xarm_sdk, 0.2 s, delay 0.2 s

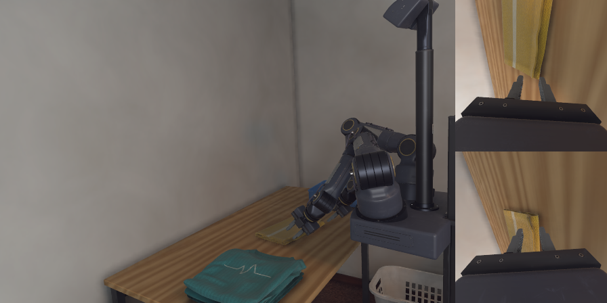R 428 -127 821, 70 -2 -71, -71 1 -70, 33. L 441 131 822, 71 -1 -70, -70 1 -71, 33. Base. Camera -418 1306 1404, 71 -69 -15, -70 -71 -8
right.set_servo_cartesian([428.4, -127.0, 821.4, -135.2, -0.1, -91.2])
right.set_gripper_position(258)
left.set_servo_cartesian([441.3, 130.7, 822.0, -134.7, 0.3, -90.8])
left.set_gripper_position(256)
base.move(0.0, 0.0, 0.0)

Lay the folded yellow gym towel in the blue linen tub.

right.set_servo_cartesian([424.9, -126.4, 822.4, -136.0, -0.2, -91.2])
left.set_servo_cartesian([438.6, 130.2, 822.6, -135.4, 0.2, -90.8])
